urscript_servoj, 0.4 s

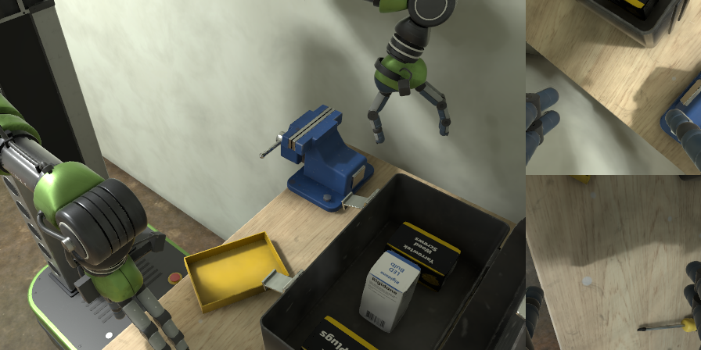R joints 0 25 65 0 -111 0, 625 -221 84, 32 0 -95, 95 0 32, 126, tips 0 -75 146, 12 74 147, -12 74 147. L joints 15 48 38 15 -103 10, 735 349 160, 39 -2 -92, -82 -47 -34, 99, tips 0 58 146, 12 -58 147, -12 -58 147. Torso joints 816. Camera 986 -370 713, -48 55 -68, 76 65 -1
servoj([0.0013, 0.4381, 1.1424, 0.0019, -1.9452, -0.0010]) # right
rq_move(0) # right
set_thumb([0.000, -0.075, 0.146]) # right
set_index([0.012, 0.074, 0.147]) # right
set_middle([-0.012, 0.074, 0.147]) # right
servoj([0.2601, 0.8373, 0.6589, 0.2580, -1.7992, 0.1751]) # left
rq_move(55) # left
set_thumb([0.000, 0.058, 0.146]) # left
set_index([0.012, -0.058, 0.147]) # left
set_middle([-0.012, -0.058, 0.147]) # left
set_torso([0.816])

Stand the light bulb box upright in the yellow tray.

servoj([0.0006, 0.2921, 1.3739, 0.0018, -1.8559, 0.0000]) # right
servoj([0.1946, 0.7744, 0.7700, 0.5577, -1.6617, 0.4561]) # left
rq_move(53) # left
set_thumb([0.000, 0.059, 0.146]) # left
set_index([0.012, -0.059, 0.147]) # left
set_middle([-0.012, -0.059, 0.147]) # left
